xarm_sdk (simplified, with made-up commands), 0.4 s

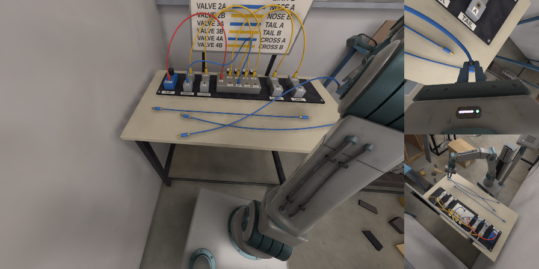R 555 -242 154, 33 -11 -94, 71 -63 32, 13. Base. Camera -4 168 454, 59 14 -79, 24 -97 0
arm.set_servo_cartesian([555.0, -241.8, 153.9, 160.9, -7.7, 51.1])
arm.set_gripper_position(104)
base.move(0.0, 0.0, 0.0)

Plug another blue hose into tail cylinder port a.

arm.set_servo_cartesian([609.7, -213.8, 154.0, 162.7, -21.7, 41.2])
arm.set_gripper_position(0)
